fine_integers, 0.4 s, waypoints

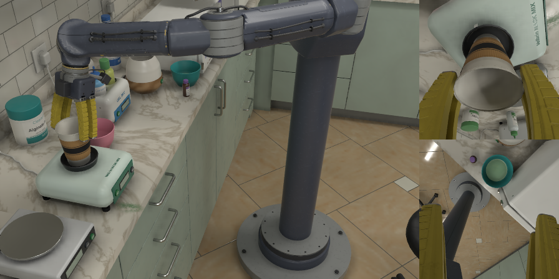R 429 -124 348, 0 0 -100, 21 -98 0, 110. L 820 398 183, 18 19 -97, -73 69 -1, 80. Camera 637 1424 852, -13 -80 -58, -98 17 -1
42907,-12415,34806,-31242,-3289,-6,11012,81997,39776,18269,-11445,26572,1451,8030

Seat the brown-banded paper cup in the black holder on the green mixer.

42918,-12401,34807,-31243,-3289,-5,11014,81976,39797,18158,-11454,26582,1451,10895
